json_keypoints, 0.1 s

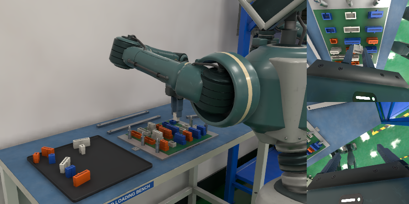R 363 -357 272, -1 0 -100, -12 -99 0, 110. L 442 43 107, -1 0 -100, -100 8 1, 27. Base. Camera -439 720 483, 81 -52 -29, -54 -84 1
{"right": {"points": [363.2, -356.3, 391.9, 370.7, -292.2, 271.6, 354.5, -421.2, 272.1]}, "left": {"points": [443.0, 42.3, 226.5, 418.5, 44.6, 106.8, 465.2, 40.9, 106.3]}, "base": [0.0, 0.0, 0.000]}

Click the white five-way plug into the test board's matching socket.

{"right": {"points": [363.2, -356.4, 391.6, 370.6, -292.1, 271.4, 354.4, -421.1, 271.7]}, "left": {"points": [465.5, -10.9, 223.5, 455.8, -11.9, 103.5, 475.7, -10.2, 103.6]}}
